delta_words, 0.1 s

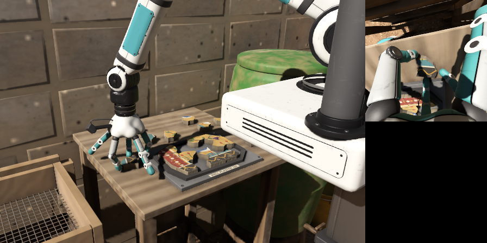R -158 465 845, 0 100 0, 51 0 86, 66, tips 0 -41 147, 112 -37 129, 24 33 147, -24 33 147, -111 -36 131. Base. Camera 488, 0 37 93, 100 -1 0

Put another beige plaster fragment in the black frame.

R right 0 close 1t500502500i500500501m499499500r501499500l497499497
